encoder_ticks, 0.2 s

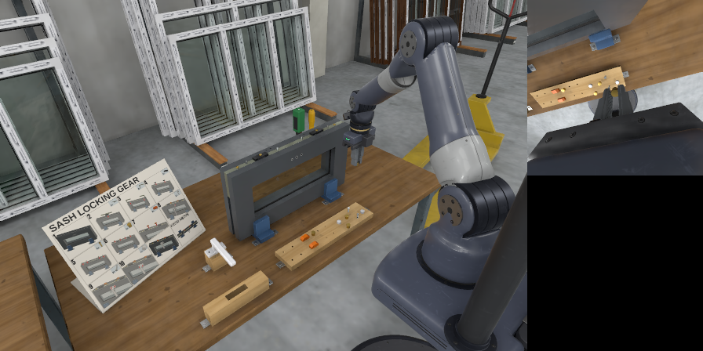R joints 22 47 82 0 52 -22, 514 -180 955, -1 0 -100, 1 -100 0, 13. Torso joints 588. Base. Camera -145 659 1629, 68 -46 -57, -59 -81 -6
2294,2584,2977,2048,2636,1795,13,588,0,0,2048

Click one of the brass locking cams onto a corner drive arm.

2283,2550,2916,2048,2732,1806,0,588,0,0,2048
